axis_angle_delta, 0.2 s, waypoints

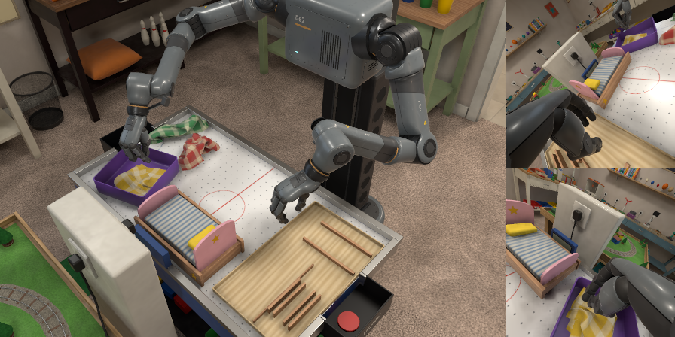R 644 -232 131, -8 20 -98, 97 23 -3, 0, tips 11 46 121, 23 45 122, 6 44 74, -13 40 66. L 515 232 148, 1 0 -100, -87 49 0, 30, tips 17 -24 123, 26 -70 124, 6 -70 124, -15 -70 121. Base. Camera 1134 753 1070, -50 -52 -69, -70 72 -4

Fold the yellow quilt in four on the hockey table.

right position: 0.0 0.0 -0.1; rotation: -0.15 0.16 -0.98 0.5; gripper: 4.3; thumb: -0.1 -4.2 0.4; index: 0.4 4.9 0.4; middle: 0.0 2.3 3.9; ring: 0.0 1.4 3.8
left position: 0.0 0.0 0.0; rotation: -0.24 0.77 0.60 0.6; gripper: 3.0; thumb: 0.0 0.0 0.0; index: 0.0 0.0 0.0; middle: 0.0 0.0 0.0; ring: 0.0 0.0 0.0
base: 0.0 0.0 0.0
